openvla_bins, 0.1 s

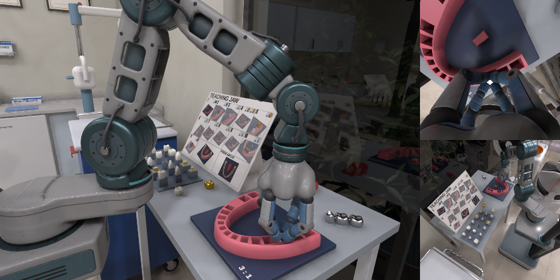R 145 183 507, 0 95 30, 60 24 -76, 7, tips 0 -13 156, 13 0 157, 0 13 157, -13 0 157. Base. Camera 383, 0 -96 -30

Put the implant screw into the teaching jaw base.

128 128 128 128 167 140 0 128 128 128 128 128 128 128 128 128 128 128 128 128 128 128
